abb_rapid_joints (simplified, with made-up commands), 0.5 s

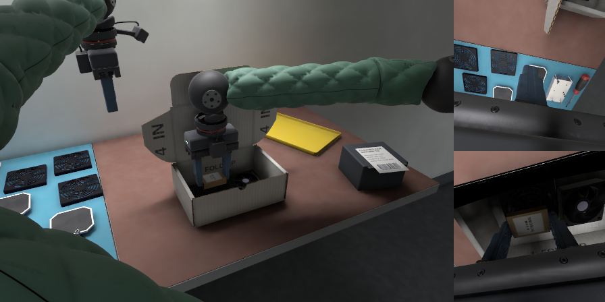R joints 100 0 -94 73 100 -88 73, 801 265 883, 0 0 -100, -1 -100 0, 56. L joints 119 48 -108 74 107 -98 -65, 891 450 1061, 0 -1 -100, -100 0 0, 0. Torso joints 462. Base. Camera 218 493 1317, 79 -36 -50, -42 -91 0
T_ROB_R: MoveAbsJ [100.0,0.1,-94.2,72.9,100.3,-88.4,72.7], v10, fine, tool0;
T_ROB_R: g_MoveTo 55.9;
T_ROB_L: MoveAbsJ [119.4,47.8,-108.4,74.4,107.3,-98.1,-65.4], v10, fine, tool0;
T_ROB_L: g_MoveTo 0.0;
Set_torso [462.3];
Set_base [0.0,0.0,0.0];

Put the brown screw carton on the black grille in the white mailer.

T_ROB_R: MoveAbsJ [97.9,0.3,-94.9,73.6,98.3,-86.9,73.1], v80, fine, tool0;
T_ROB_R: g_MoveTo 54.2;
T_ROB_L: MoveAbsJ [119.4,47.8,-108.4,74.5,107.3,-98.1,-65.4], v10, fine, tool0;
T_ROB_L: g_MoveTo 0.2;
Set_base [0.1,0.0,0.1];
